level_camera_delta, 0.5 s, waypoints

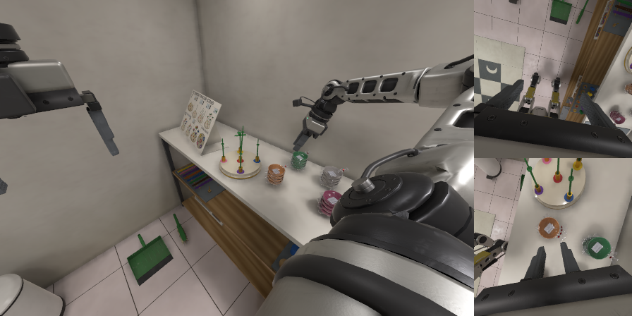R 230 307 525, -33 94 10, 31 0 95, 30. L -247 133 179, 0 100 0, 71 0 71, 110. Base. Head -45 35. Camera 505, 0 57 82, 100 0 0

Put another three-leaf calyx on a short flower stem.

R501499499500500500500 L501500499500500500500 B350500499
